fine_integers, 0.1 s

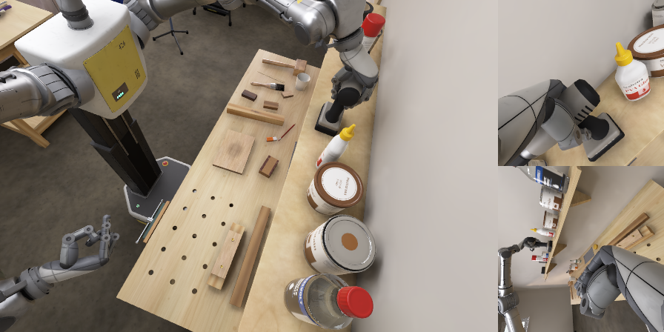R 408 -456 493, -12 98 15, 84 18 -51, 0, tips 23 48 87, 19 51 134, 6 47 80, -11 43 71. L 852 50 614, 2 7 -100, -99 16 -1, 25, tips 14 -24 133, 28 -64 135, 6 -66 136, -12 -57 130. Camera 721 -499 1054, -8 49 -87, 93 34 10
40781,-45573,49285,-12256,-7927,-7507,0,2255,4796,8665,1860,5141,13440,645,4683,8033,-1061,4328,7107,85247,5034,61371,-19953,23491,587,2522,1424,-2388,13344,2805,-6446,13500,620,-6613,13571,-1179,-5695,12966

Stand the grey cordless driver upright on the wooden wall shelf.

40679,-45534,49344,-12254,-7942,-7511,0,2284,4867,8732,1845,5154,13423,661,4657,8007,-1063,4328,7097,85114,5096,61686,-19933,23449,626,1028,1825,-6293,11845,2247,-4468,12693,586,-5349,13006,-1127,-5552,12920
